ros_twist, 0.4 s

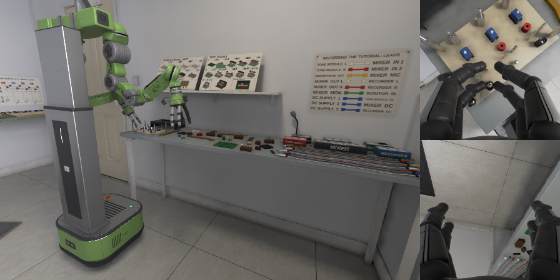R 63 -649 942, -1 -20 -98, 98 21 -5, 126, tips 18 -74 147, 18 74 147, -18 74 147, -18 -74 147. L 353 -38 849, 38 -33 -86, -65 -76 0, 11, tips 19 14 147, 18 -14 147, -18 -14 146, -18 14 147. Base. Camera -779 -1213 1107, 88 42 -24, 43 -90 2

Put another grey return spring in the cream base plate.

right_twist: {linear: {x: 0.000, y: 0.000, z: 0.000}, angular: {x: 0.00, y: 0.00, z: 0.00}}
right_gripper: {position: 0.126}
right_thumb: {thumb_x: 0.000, thumb_y: 0.000, thumb_z: 0.000}
right_index: {index_x: 0.000, index_y: 0.000, index_z: 0.000}
right_middle: {middle_x: 0.000, middle_y: 0.000, middle_z: 0.000}
right_ring: {ring_x: 0.000, ring_y: 0.000, ring_z: 0.000}
left_twist: {linear: {x: 0.001, y: -0.001, z: -0.007}, angular: {x: 0.01, y: 0.00, z: 0.00}}
left_gripper: {position: 0.012}
left_thumb: {thumb_x: 0.000, thumb_y: 0.000, thumb_z: 0.000}
left_index: {index_x: 0.000, index_y: 0.000, index_z: 0.000}
left_middle: {middle_x: 0.000, middle_y: 0.000, middle_z: 0.000}
left_ring: {ring_x: 0.000, ring_y: 0.000, ring_z: 0.000}
cmd_vel: {linear: {x: 0.000, y: 0.000}, angular: {z: 0.000}}
